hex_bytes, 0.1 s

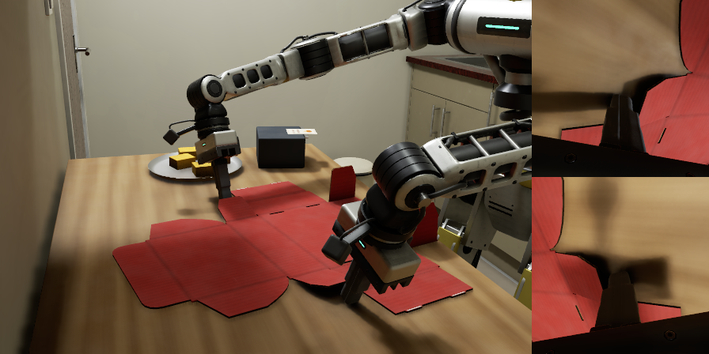R -77 389 1023, 19 92 -35, -44 40 81, 0. L 119 389 661, -19 92 35, -44 -40 81, 0. Base. Camera 405, 0 32 95, 100 -1 0

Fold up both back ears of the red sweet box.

800800800800800800FED800800800800800800FFF800800800
